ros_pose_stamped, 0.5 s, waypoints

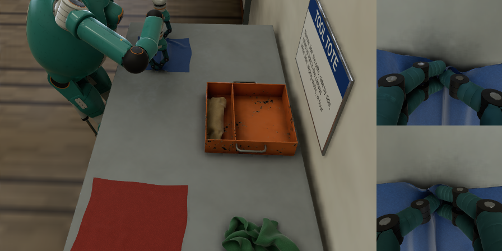R 356 -128 21, 0 0 -100, -100 -1 0, 0, tips 0 -8 145, 12 4 146, -12 3 146. L 351 111 21, 1 -1 -100, 100 0 1, 0, tips 0 8 144, 12 -1 145, -12 -1 146. Base. Camera 546 -1487 1022, -3 70 -71, 100 4 0
right_pose: {position: {x: 0.3555, y: -0.1277, z: 0.0214}, orientation: {x: -0.712, y: 0.702, z: 0.000, w: 0.000}}
right_gripper: {position: 0.0000}
right_thumb: {thumb_x: 0.0000, thumb_y: -0.0076, thumb_z: 0.1452}
right_index: {index_x: 0.0115, index_y: 0.0040, index_z: 0.1456}
right_middle: {middle_x: -0.0115, middle_y: 0.0034, middle_z: 0.1456}
left_pose: {position: {x: 0.3507, y: 0.1111, z: 0.0212}, orientation: {x: 0.708, y: 0.706, z: -0.001, w: 0.005}}
left_gripper: {position: 0.0000}
left_thumb: {thumb_x: 0.0000, thumb_y: 0.0083, thumb_z: 0.1443}
left_index: {index_x: 0.0115, index_y: -0.0010, index_z: 0.1449}
left_middle: {middle_x: -0.0115, middle_y: -0.0015, middle_z: 0.1460}
base: {forward: 0.0000, left: 0.0000, turn_left: 0.000}

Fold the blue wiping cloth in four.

right_pose: {position: {x: 0.3536, y: -0.1300, z: 0.0622}, orientation: {x: -0.711, y: 0.703, z: -0.001, w: -0.005}}
right_thumb: {thumb_x: 0.0000, thumb_y: 0.0227, thumb_z: 0.1251}
right_index: {index_x: 0.0115, index_y: -0.0185, index_z: 0.1326}
right_middle: {middle_x: -0.0115, middle_y: -0.0188, middle_z: 0.1328}
left_pose: {position: {x: 0.3496, y: 0.1133, z: 0.0622}, orientation: {x: 0.708, y: 0.707, z: 0.000, w: 0.004}}
left_gripper: {position: 0.0003}
left_thumb: {thumb_x: 0.0000, thumb_y: -0.0197, thumb_z: 0.1264}
left_index: {index_x: 0.0115, index_y: 0.0187, index_z: 0.1335}
left_middle: {middle_x: -0.0115, middle_y: 0.0218, middle_z: 0.1318}
base: {forward: 0.0001, left: -0.0002, turn_left: 0.000}
